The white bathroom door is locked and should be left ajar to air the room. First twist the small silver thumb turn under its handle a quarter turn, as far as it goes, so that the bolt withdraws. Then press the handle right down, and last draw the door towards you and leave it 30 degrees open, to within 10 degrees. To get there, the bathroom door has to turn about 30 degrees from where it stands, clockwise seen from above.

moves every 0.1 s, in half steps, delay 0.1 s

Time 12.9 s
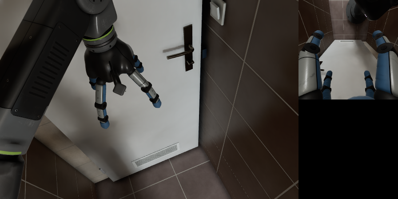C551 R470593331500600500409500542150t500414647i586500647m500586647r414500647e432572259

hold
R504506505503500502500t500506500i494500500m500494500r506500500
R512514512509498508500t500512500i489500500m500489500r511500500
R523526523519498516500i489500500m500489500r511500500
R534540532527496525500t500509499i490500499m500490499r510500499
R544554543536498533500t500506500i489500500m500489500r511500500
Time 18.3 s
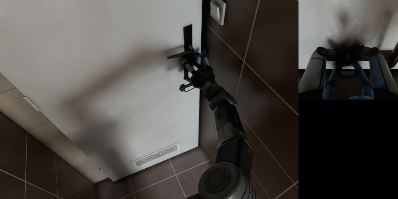C551 R518661423465500594566429524039t500473646i528500646m500528646r472500646e522626281

Rt500504500i496500500m500496500r504500500
Rt500504500i496500500m500496500r504500500
Rt500504500i496500500m500496500r504500500
Rt500504500i496500500m500496500r504500500
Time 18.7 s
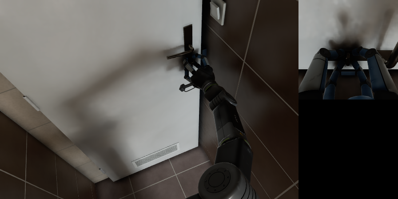C551 R518661423465500594566429524030t500477646i523500646m500523646r477500646e522626281

Rt500504500i496500500m500496500r504500500
Rt500504500i496500500m500496500r504500500
Rt500504500i496500500m500496500r505500500
Rt500504500i495500500m500495500r505500500
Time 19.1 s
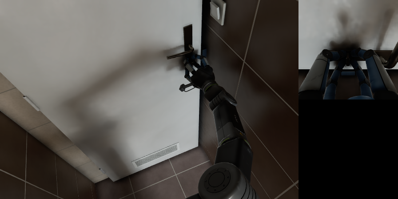C551 R518661423465500594566429524022t500482646i520500646m500520646r480500646e522626281

Rt500499500i495500500m500495500r505500500
Rt500499500i495500500m500495500r501500500
Rt500501499i499500499m500499499r502500499
Rt500513494i484500491m500484491r517501491
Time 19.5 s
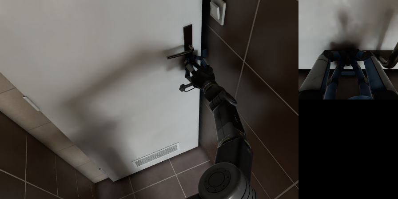C551 R518662423466500594566429524017t500482647i515500647m500515647r484499647e522626281

Rt500523487i471500480m500471480r531501479
Rt500526484i467499475m499467475r535501474
R501500498503500495500i469497477m497470477r530504478
R501498498513500466500t500525482i467496473m496467473r530506477
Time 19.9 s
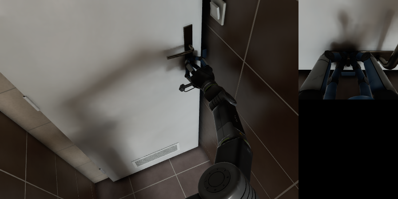C551 R518662423465500594566429525008t500487645i511503644m503511644r491496643e522626281

R503498499527500432500t500526481i466495472m496466472r530507476
R503498499538500397500t500525482r530508476
R503500499547500374500i466493473m498467473r530510476e512520488
R504500498552500363500e515524486
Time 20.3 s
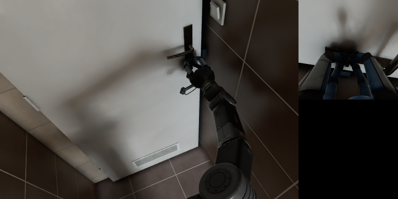C551 R518662423465500594543411516006t500488644i510504644m500510644r491494643e523627281

R504500498555500358500i468491473r531512475e516530484
R504498498555500358500e516528484
R504498498555500358500i468490473r531514475e515530486
R503496499553500366500
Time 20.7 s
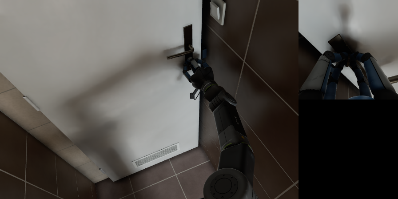C551 R518662423465500594471405489006t500488644i510505644m500510644r491494643e525631279

R503496499547500379500i467488472m500467473r531516475
R501496498533500415500
Ri468487473r530517475
R501496498510500480500
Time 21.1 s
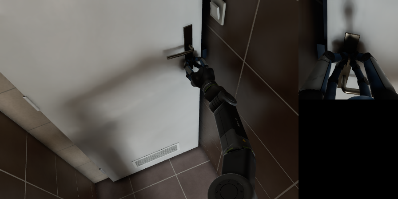C551 R518662423465500594420448471006t500488644i510505644m501510644r491494643e527635278

Rt501525482i467485473r531519475
hold
Rt500524483i467484472m501466473r531521475
Rt500519488i472488479m501473481r526516481
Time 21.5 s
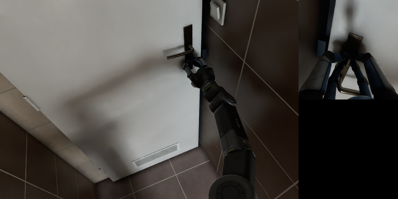C551 R518662423465500594416456469005t500489644i510505644m500510644r491494643e527636277

R502496497t500507496i490496494m500490494r509504495
Rt500499500i501500500m500501500r499500500
R502496497t500499500i501500500m500501500r499500500
Rt500499500i501500500m500501500r498500500
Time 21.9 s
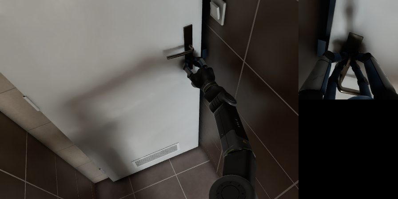C551 R518662423465500594416456469010t500487645i512506645m500512645r490493644e527636277

Rt500499499i501499499m500501499r498501499
Rt500495500i506498500m500506500r493502501
Rt500488501i515496501m500515501r484504502
Rt500484502i522495501m500520502r476504502
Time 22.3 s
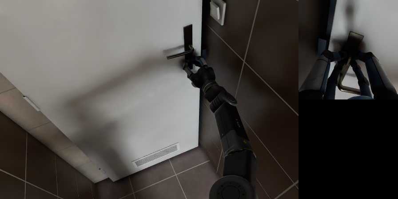C551 R518661423465499594416456469016t500483645i516506645m500515644r485494644e527636277

Rt500487501i520494501m500515502r482505502
Ri509497501r491503501
Rt500497500i502499501
R499500497
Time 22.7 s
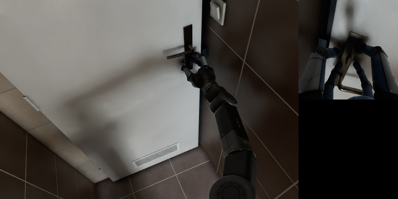C551 R518661423465500594416456469047t500469646i535500646m500532646r466499646e527636277

R502500489t500499500i498500500
R507498476
R511492455498500503500i499500500
R510486436496500507500
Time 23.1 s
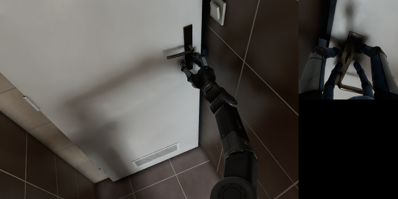C551 R519662421465500594416456469049t500467646i533500646m500532647r466499646e528636276

R504472423493500515500e521470422
R494460417491500523500
R480446425489500531500
R466438436487498534500
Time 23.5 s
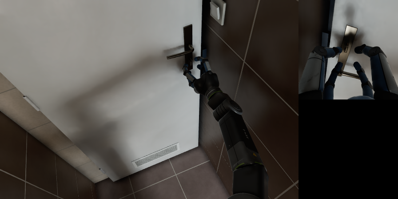C551 R519657409466500594420448471049t500467646i533500646m500532647r466499646e531629261

R455434459487498537500
R445432479487498537500
R439436505487500537500
R434440528488500532500e487476518
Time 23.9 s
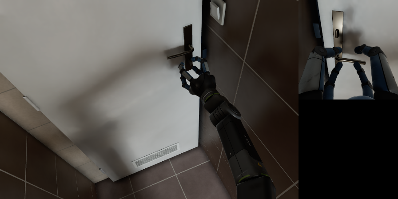C551 R513648402466500594430433474049t500467646i533500646m500532647r466499646e530623256

R439454547489500526500e488490539
R447468557493500519500
R461480553
R474492543
